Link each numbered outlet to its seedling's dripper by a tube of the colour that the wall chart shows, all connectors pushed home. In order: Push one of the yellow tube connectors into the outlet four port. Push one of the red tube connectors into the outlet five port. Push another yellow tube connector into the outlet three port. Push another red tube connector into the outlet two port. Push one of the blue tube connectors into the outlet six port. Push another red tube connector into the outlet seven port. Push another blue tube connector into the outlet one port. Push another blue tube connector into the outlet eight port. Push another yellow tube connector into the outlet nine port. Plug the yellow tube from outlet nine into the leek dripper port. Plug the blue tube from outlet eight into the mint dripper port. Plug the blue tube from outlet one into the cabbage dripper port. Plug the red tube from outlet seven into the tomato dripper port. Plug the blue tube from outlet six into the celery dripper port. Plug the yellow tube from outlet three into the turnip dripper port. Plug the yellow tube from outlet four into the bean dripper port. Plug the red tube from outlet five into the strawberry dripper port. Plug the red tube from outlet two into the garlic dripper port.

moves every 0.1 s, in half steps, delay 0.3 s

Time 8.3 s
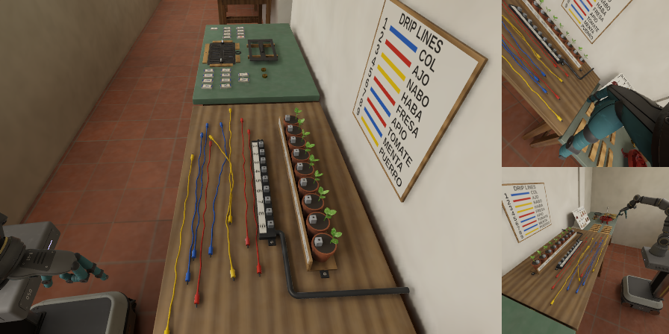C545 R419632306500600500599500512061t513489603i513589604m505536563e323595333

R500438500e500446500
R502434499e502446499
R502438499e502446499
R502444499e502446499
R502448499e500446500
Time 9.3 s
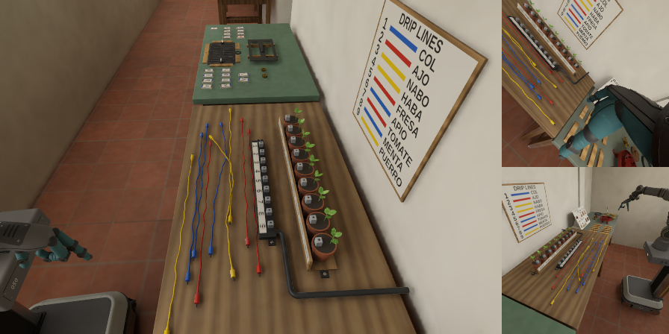C545 R419610307500600500599500512061t513489603i513589604m505536563e324575333

R502458499e498446501
R502474499e498460501
hold
hold
hold
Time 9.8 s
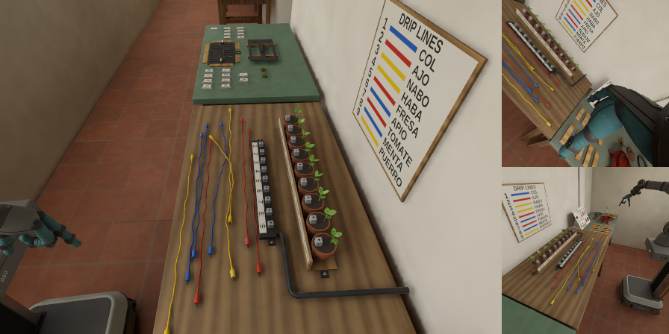C545 R419601306500600500599500512061t513489603i513589604m505536563e324564333

hold
B502502500
B506507499
B512515498
B519523497
B525530497
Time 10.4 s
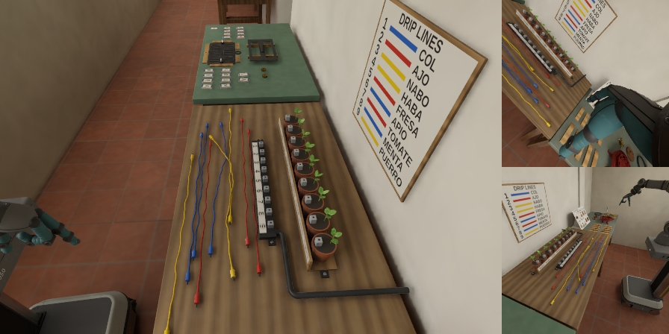C545 R420601307500600500599500512061t513489603i513589604m505536563e324563334

B531536496
B535542495
B539546494
B543550494
B545553493
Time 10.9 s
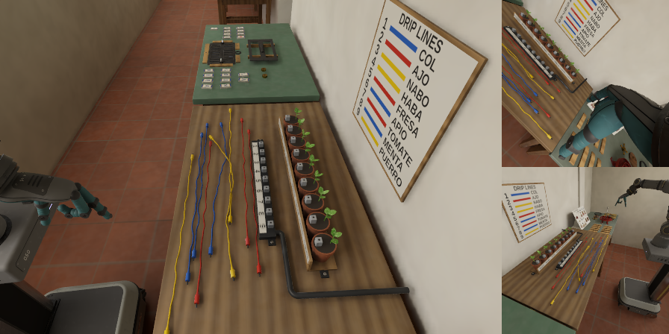C545 R431601323500600500599500511061t513489603i513589604m505536563e336563352

B547555493
B547555493
B546555494
B544553494
B543550494
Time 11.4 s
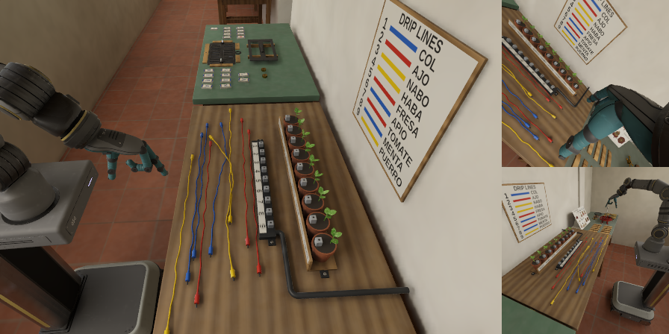C545 R451601350500600500600500508061t513489603i513589604m505536563e356563380

B540546494
B535542495
B530536496
B525529496
B519522497
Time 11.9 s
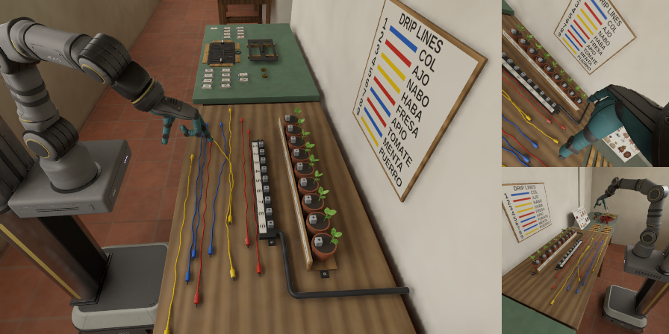C545 R470601374500600500600500506061t513489603i513589604m505536563e375563407

B512515498
hold
hold
hold
hold
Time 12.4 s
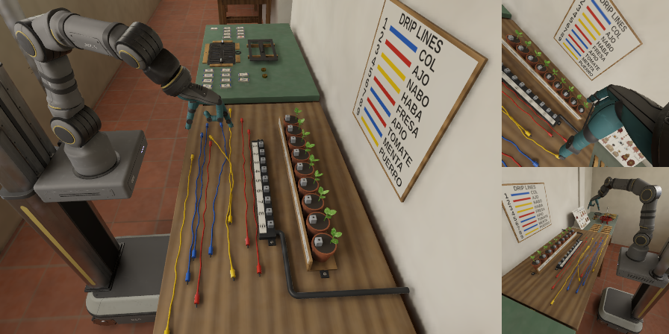C545 R477601384500600500600500505061t513489603i513589604m505536563e383563417

hold
R505518508503500501500t500504501i500496501
R510536515504500500500t500508501i500491500
R518564529507500500500t500511496i500488494
R524582539510500501500t500513490i500486487
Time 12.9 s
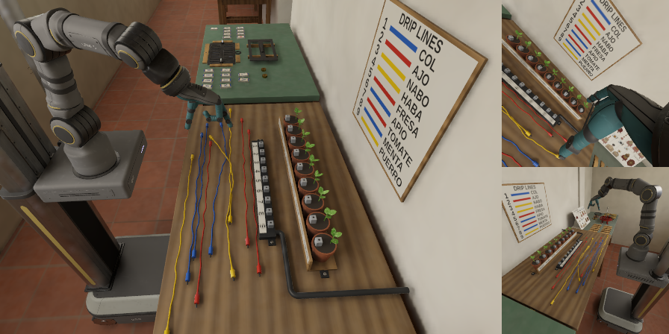C545 R477601384500600500600500505059t513490603i513588604m505536563e383563417

R529600546514500500500t500512487i500489488
R531610549517500501500t500510490i500491493
R530616552519500500500t501511495i501490498
R531618554520500502500t501510498i501490500
R531620554520500502500t501506499i501495500
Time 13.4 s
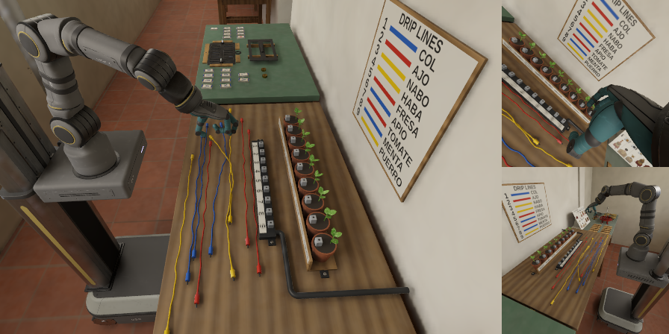C545 R482618392500600508600500505030t513509593i513567592m505536563e386564417

R532620555520500502500t500502499i500496499
R531620554519502500500
R531618554519502500500t500501500i500498500
R529614550519502500500t500503500
R528606548516500499500t500502500
